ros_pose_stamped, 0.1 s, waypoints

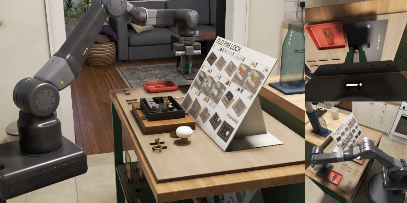R 744 15 95, -1 1 -100, 91 -42 -1, 15. Base. Camera -429 -1302 542, 57 76 -31, 80 -61 -2
pose: {position: {x: 0.7442, y: 0.0151, z: 0.0955}, orientation: {x: -0.842, y: -0.539, z: 0.001, w: 0.005}}
gripper: {position: 0.0152}
base: {forward: 0.0000, left: 0.0000, turn_left: 0.000}

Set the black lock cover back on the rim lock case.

pose: {position: {x: 0.6616, y: 0.0298, z: 0.1262}, orientation: {x: -0.843, y: -0.538, z: 0.001, w: -0.002}}
gripper: {position: 0.0001}
base: {forward: 0.0002, left: 0.0005, turn_left: 0.000}
